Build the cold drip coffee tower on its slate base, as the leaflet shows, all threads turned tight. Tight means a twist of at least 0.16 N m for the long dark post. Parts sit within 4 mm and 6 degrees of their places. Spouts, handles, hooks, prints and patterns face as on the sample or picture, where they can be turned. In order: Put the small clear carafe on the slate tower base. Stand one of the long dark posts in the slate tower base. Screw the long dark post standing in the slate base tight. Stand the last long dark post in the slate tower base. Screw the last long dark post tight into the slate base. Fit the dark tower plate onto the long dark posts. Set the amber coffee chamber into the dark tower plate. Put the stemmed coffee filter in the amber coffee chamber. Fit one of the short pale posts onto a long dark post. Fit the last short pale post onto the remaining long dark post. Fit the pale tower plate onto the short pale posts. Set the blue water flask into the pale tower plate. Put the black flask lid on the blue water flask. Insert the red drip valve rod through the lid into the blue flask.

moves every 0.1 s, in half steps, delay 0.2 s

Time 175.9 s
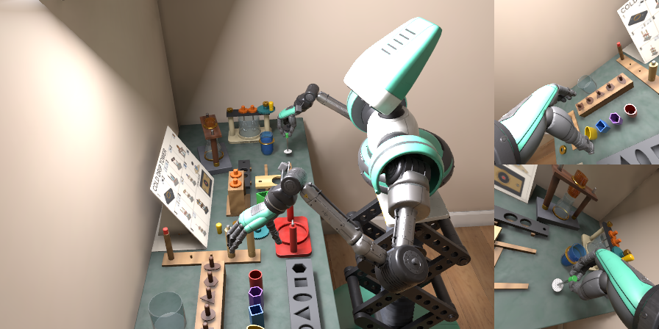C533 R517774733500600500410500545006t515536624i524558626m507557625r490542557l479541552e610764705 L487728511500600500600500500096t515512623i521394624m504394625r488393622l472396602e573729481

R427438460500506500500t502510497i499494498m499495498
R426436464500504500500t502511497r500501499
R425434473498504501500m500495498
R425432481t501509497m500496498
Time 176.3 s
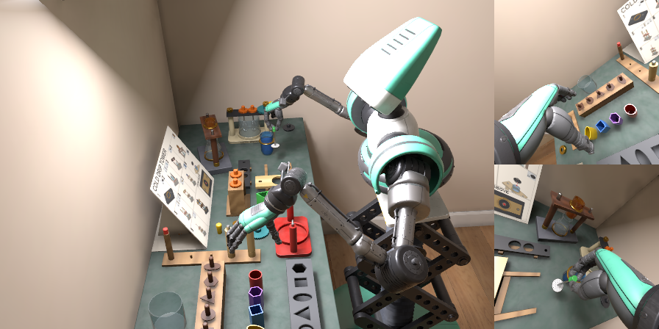C533 R504762725500600500413500549006t515537624i524558625m506556625r490542556l478542551e597759713 L487728511500600500600500500096t515512623i521394624m504394625r488393622l472396602e573729481

R424430492
R425430500501500502500
R423430509
R422432513
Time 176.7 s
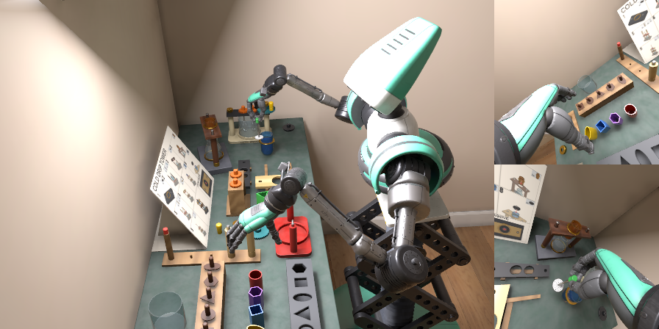C533 R488748721501600500414501550005t516537624i524558626m506556625r490543556l478542551e579746722 L487728511500600500600500500096t515512623i521394624m504394625r488393622l472396602e573729481

R418438519
R415444524
R410454526
R408462526
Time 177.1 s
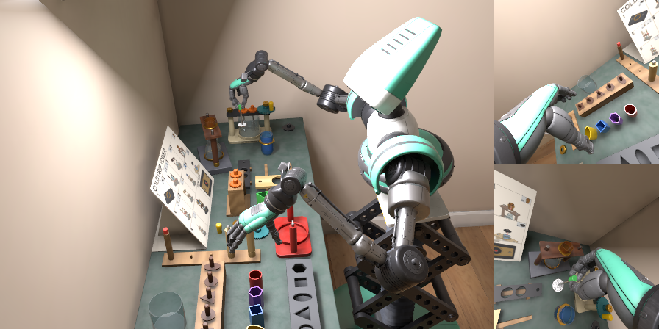C533 R469732724501600500414501551005t516537624i524558626m506556625r490543556l478542551e557732719 L487728511500600500600500500096t515512623i521394624m504394625r488393622l472396602e573729481

R406478527
R407492524
R425504515
R448508508502500501500
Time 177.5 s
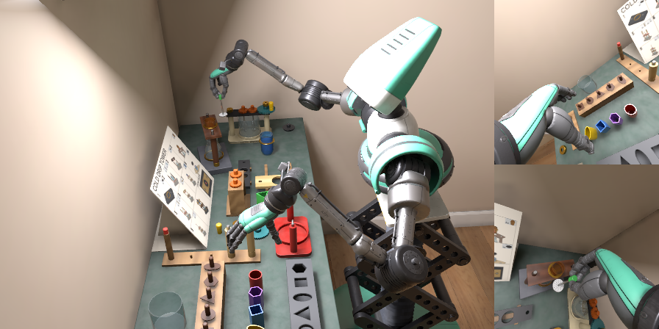C533 R450725731501600499414501551005t516537624i524558626m506556625r490543556l478542551e540721709 L487728511500600500600500500096t515512623i521394624m504394625r488393622l472396602e573729481

R473508502
R489504497
hold
R499500498501500502500
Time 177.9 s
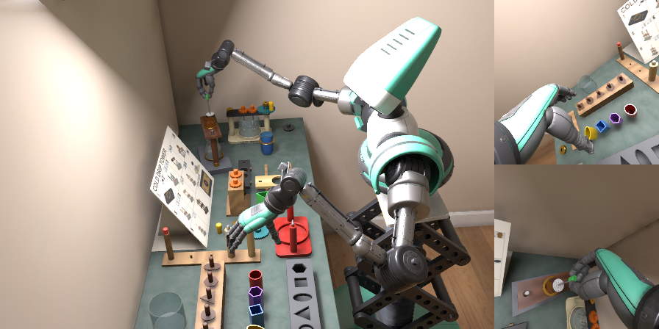C533 R441726733501600500414501551005t516537624i524558626m506556625r490543556l478542551e535717705 L487728511500600500600500500096t515512623i521394624m504394625r488393622l472396602e573729481

Rt500510497i498493497
hold
Rt500508498i498494498
Rt501507498i499495499m500498499
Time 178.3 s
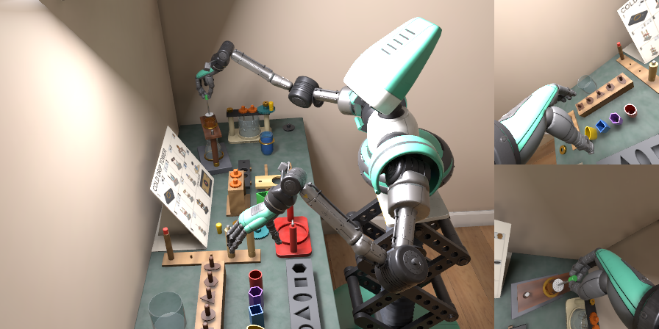C533 R441726733500600500414500551005t515537624i524558625m506556625r490543556l478542551e535717705 L487728511500600500600500500096t515512623i521394624m504394625r488393622l472396602e573729481

hold
R499504498
R499510498i499495498
R502512499499500502500
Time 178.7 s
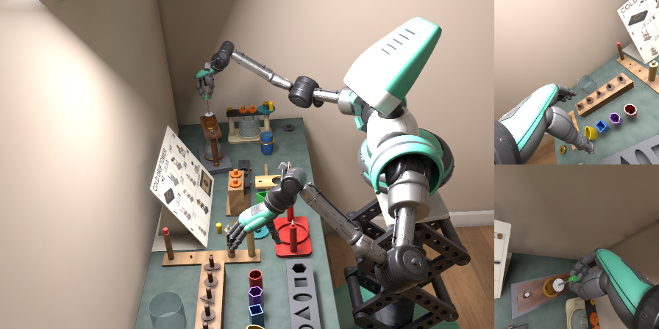C533 R441726733500600500414500551006t515536624i524558626m506556625r490543556l478542551e535717705 L487728511500600500600500500096t515512623i521394624m504394625r488393622l472396602e573729481

R502510501
R502510499501500502500
R502510499501500502500
R500510500
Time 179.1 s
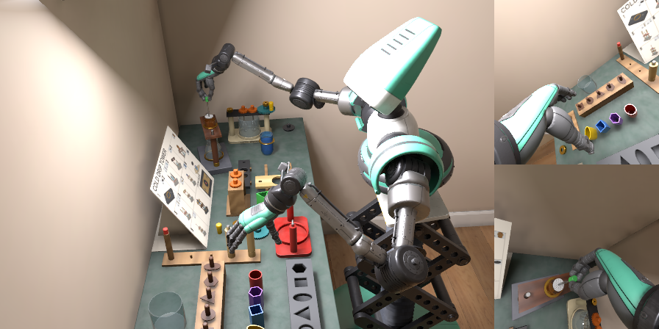C533 R441729733499600500414499551006t515537624i524558625m506556625r490543556l478542551e537720706 L487728511500600500600500500096t515512623i521394624m504394625r488393622l472396602e573729481

R500510500
R500512500
R500510500
R502510499
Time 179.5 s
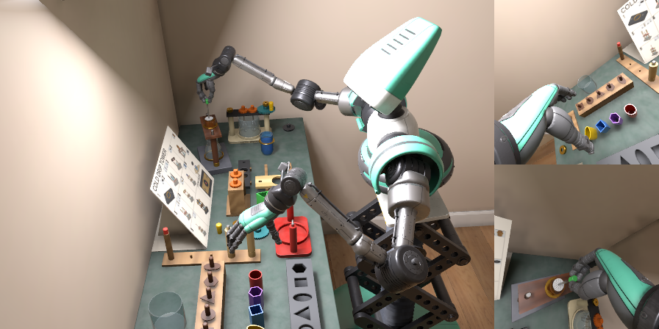C533 R441731732498600500414498551006t515537624i524558625m506556625r490543556l478542551e537721706 L487728511500600500600500500096t515512623i521394624m504394625r488393622l472396602e573729481

R502510499
R500512500
R500510500
R500508500
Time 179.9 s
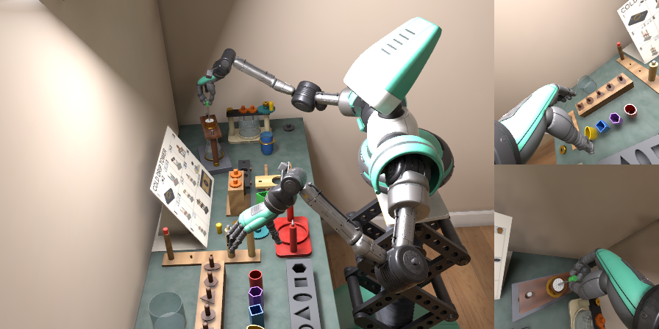C533 R441734732498600500414498551006t515537624i524558625m506556625r490543556l478542551e538723707 L487728511500600500600500500096t515512623i521394624m504394625r488393622l472396602e573729481

hold
hold
hold
R500518500
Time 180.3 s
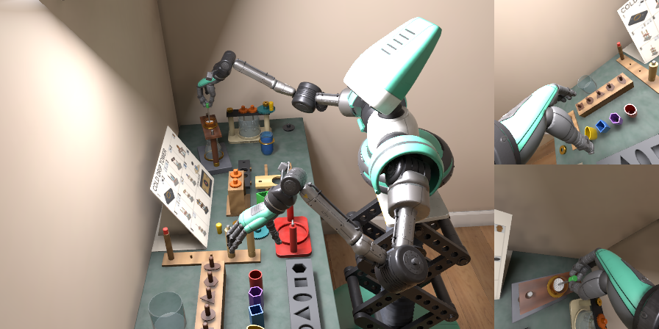C533 R441736732498600500414498551006t515537624i524558625m506556625r490543556l478542551e538724707 L487728511500600500600500500096t515512623i521394624m504394625r488393622l472396602e573729481

R500538500
R500550500
R500550500
R500538500
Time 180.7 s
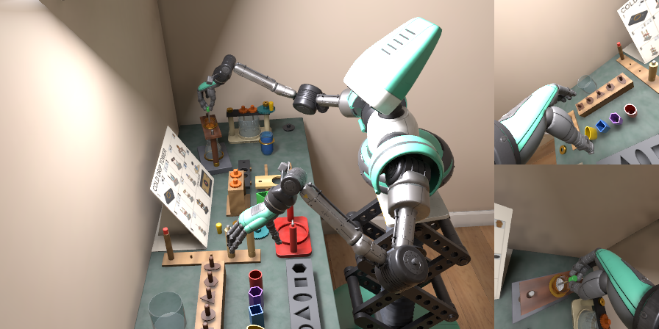C533 R441741732498600500414498551006t515537624i524558625m506556625r490543556l478542551e539726707 L487728511500600500600500500096t515512623i521394624m504394625r488393622l472396602e573729481

R500522500
R502514499
R502512499
R501508502
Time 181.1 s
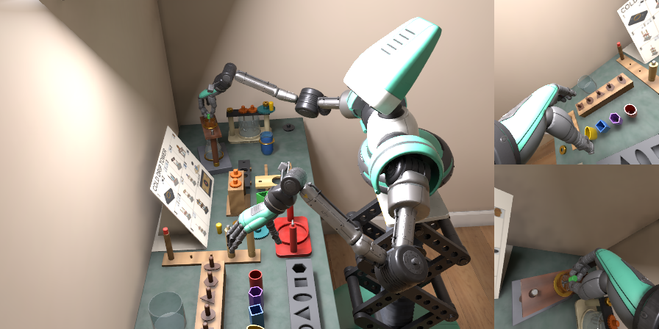C533 R441748732498600500414498551006t515537624i524558625m506556625r490543556l478542551e541730708 L487728511500600500600500500096t515512623i521394624m504394625r488393622l472396602e573729481

hold
Rt500509497i499494498m500497498
R500504500t501510497i498493498m500496498
Rt500508498i499495499m500497499
Rt500502499i500498499m500499500
Rt500499500i500501500m500501500
Rt500498500m500501500
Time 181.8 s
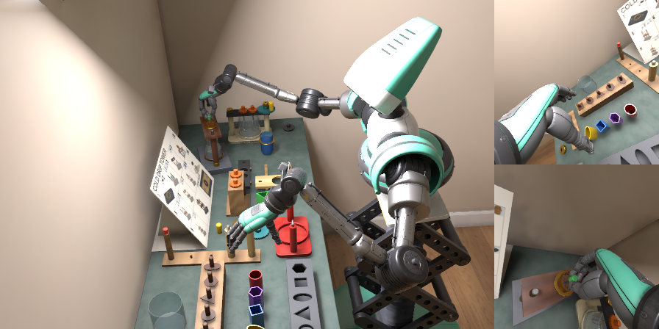C533 R441749732498600500414498551006t515537624i524558626m506556625r490543556l478542551e541731708 L487728511500600500600500500096t515512623i521394624m504394625r488393622l472396602e573729481

Rt500498500i500502500m500502500
Rt500498500i500503500m500503500
Rt500497500i500504500m500504500
Rm500504500r500499502l500499501
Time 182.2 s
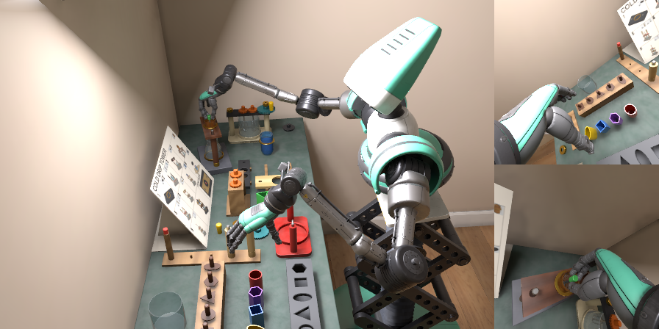C533 R441750733498600500414498551010t515534624i524560626m506558624r490543556l478542551e542731708 L487728511500600500600500500096t515512623i521394624m504394625r488393622l472396602e573729481

Rt500498500i500501500m500503501r500499504l501498503
Rt500498500l501498506
R500496500m500501501r500499506l500500504
R501478498500498500500l500500502
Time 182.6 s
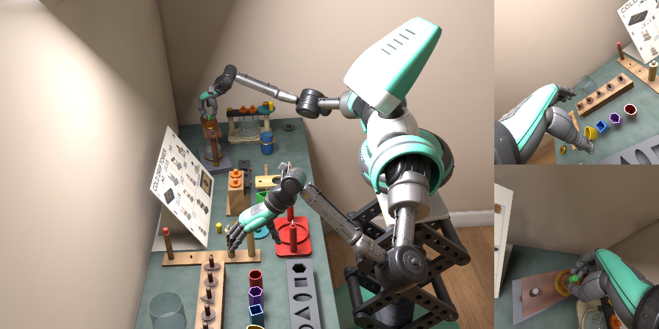C533 R441750732498600500414498551017t515531624i524564626m506562625r490542559l479540554e542731708 L487728511500600500600500500096t515512623i521394624m504394625r488393622l472396602e573729481

R503460489500494500500t500498500i500502500m501503500r500499505l500500502
R511456461500484500500t500496500i500504500m501505500r500500502
R520462429500474500500m500504500r500500502
R528476408502470499500l500500501e519518513
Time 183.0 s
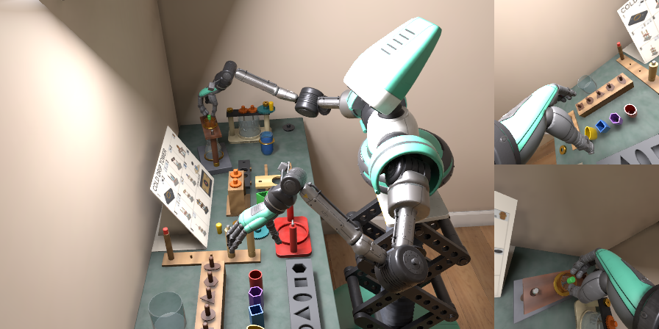C533 R441744731498600500412498548020t514529624i524564626m506564625r490540565l478540557e541730708 L487728511500600500600500500096t515512623i521394624m504394625r488393622l472396602e573729481

R529488397500470500500e520520511
R530498393499470498500
R529502391499470498500
R529506391499472498500l501499501
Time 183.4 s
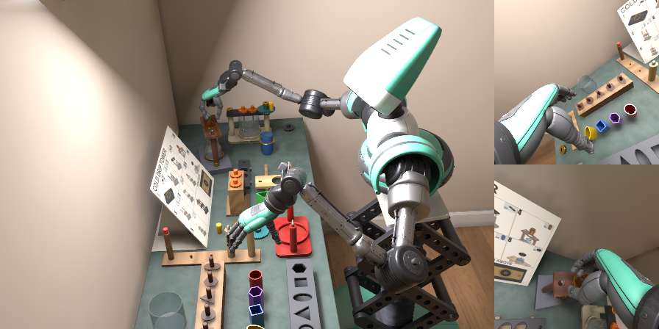C533 R447740711497600501404497528026t514527624i524567626m506567626r490541566l478540559e544733710 L487728511500600500600500500096t515512623i521394624m504394625r488393622l472396602e573729481

R529508391499472498500
R529510391499472498500
R529512391497474497500
R527512391498474499500
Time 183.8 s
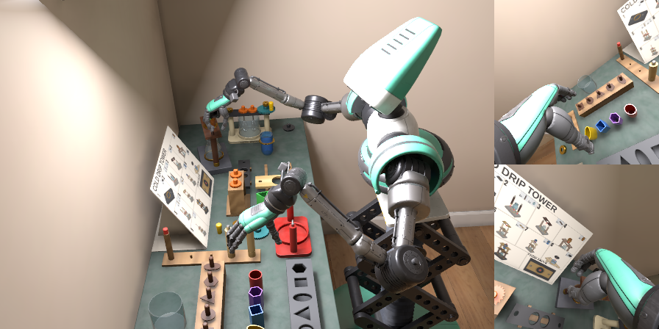C533 R454741684498600501400498505026t514526624i524567626m506567626r490540566l479539560e546739707 L487728511500600500600500500096t515512623i521394624m504394625r488393622l472396602e573729481

R528514393499474498500
R528516393499474498500
R526516394499476498500
R526518394500478500500
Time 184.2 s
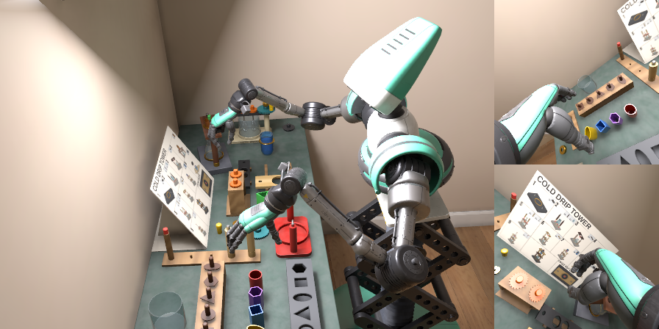C533 R460744661499600501401499486026t514526624i524567626m506567626r490540566l479539560e544744702 L487728511500600500600500500096t515512623i521394624m504394625r488393622l472396602e573729481

R528518393500478500500
R529518395499478498500
R527518396498478499500
R527520396498478501500
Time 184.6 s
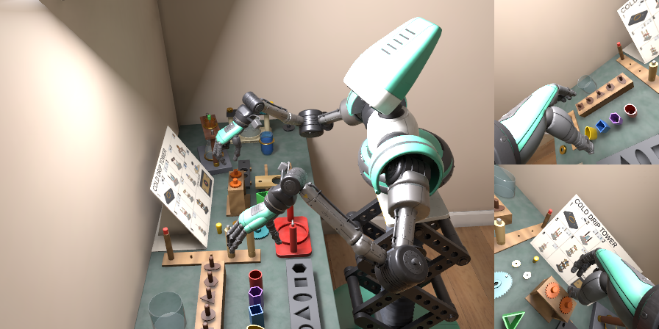C533 R465748638499600501405500470026t514526624i524567626m506567626r490540566l479539560e540747694 L487728511500600500600500500096t515512623i521394624m504394625r488393622l472396602e573729481

R527522396500480500500
R527522396500482500500
R526524394500482500500
R527524396500482500500e484506448
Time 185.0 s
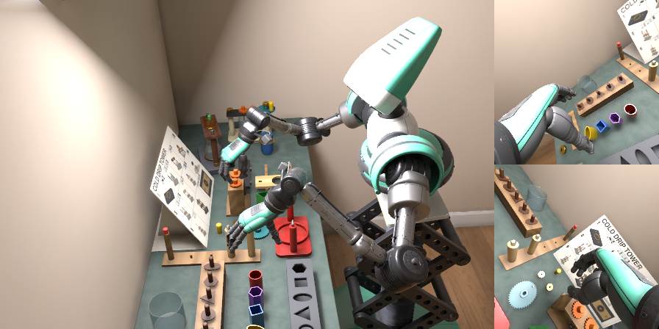C533 R471753615500600501410500456026t514526624i524567626m506567626r490540566l479539560e536750683 L487728511500600500600500500096t515512623i521394624m504394625r488393622l472396602e573729481

R527524396498484499500e486504448
R525526398498484499500e488502447
R525524404500486500500e483488457
R520520423500490500500e484486469
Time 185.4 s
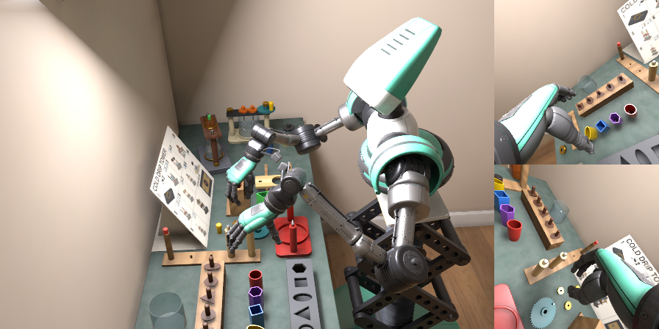C533 R476758595500600500416500446026t514526624i524567626m506567626r490540566l479539560e534751675 L487728511500600500600500500096t515512623i521394624m504394625r488393622l472396602e573729481

R515514447498492501500
R509508474
hold
hold
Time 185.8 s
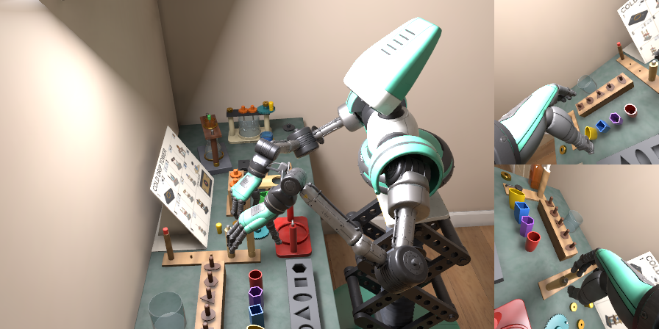C533 R480762581500600500420500440026t514526624i524567626m506567626r490540566l479539560e531749667 L487728511500600500600500500096t515512623i521394624m504394625r488393622l472396602e573729481

hold
hold
R500516500
R500530500t501502500i500497500m500497500
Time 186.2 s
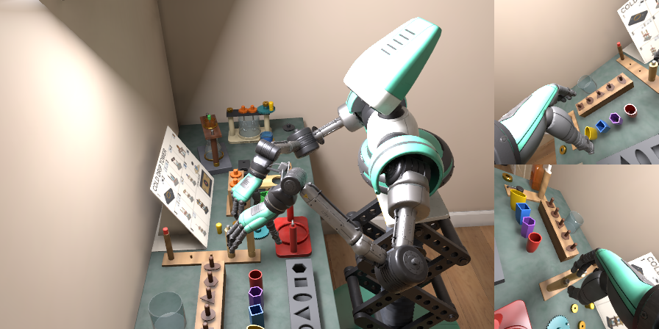C533 R480762580500600500420500440026t514526624i524567626m506567626r490540566l479539560e531749666 L487728511500600500600500500096t515512623i521394624m504394625r488393622l472396602e573729481

R500536500t501503499i500497499m500498499
R498530501t501509498i499495498m500495498r500500498l500500498
R500520500t500501500i500499500m500499500r500499500l501500500
Rt500505500i500497500m500497500r500500499l500500499
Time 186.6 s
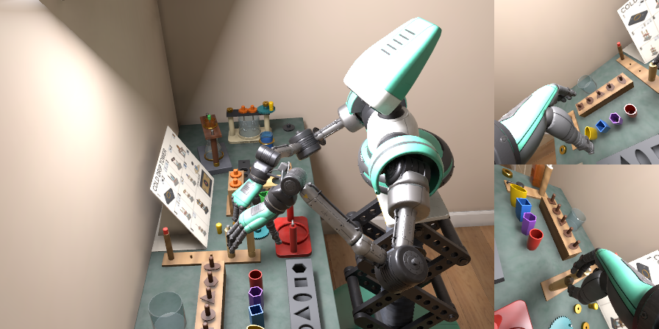C533 R480769580500600500420500440019t515530623i524564625m506564625r490540566l479539559e533752667 L487728511500600500600500500096t515512623i521394624m504394625r488393622l472396602e573729481

Rt501509498i499495499m500495499r500500497l500501498
Rt500498501i500499500m500499500r500500501l500500501
Rt499500501i500498501m500497501
Rm500497501
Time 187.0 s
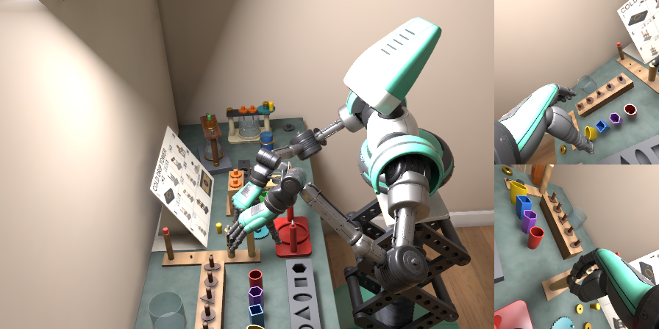C533 R480770580500600500420500440009t516536623i523560624m506560624r490540564l479539558e533752667 L487728511500600500600500500096t515512623i521394624m504394625r488393622l472396602e573729481

Rt500503500i500496500
Rt500504500i500495500m500495500
Ri500495500m500495500
Rt500499500i500500499m500495500
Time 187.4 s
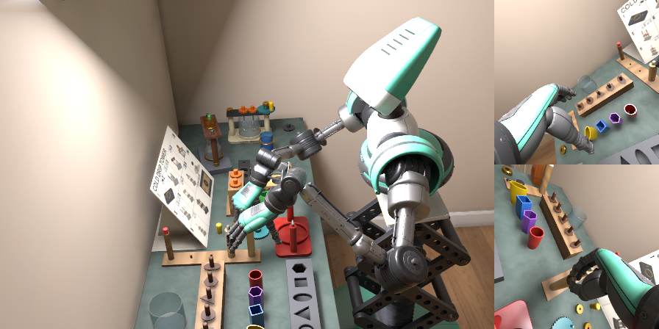C533 R480770580500600500420500440008t515535624i523558625m506557625r490540566l479539560e533752667 L487728511500600500600500500096t515512623i521394624m504394625r488393622l472396602e573729481

Rt501504499i500498499m500499499
Rt501511496i499495498m500497497r500500498l500501498
Rt501514495r500500497l501500497
Rt501512496i499494498m500496498r500500497l501500497
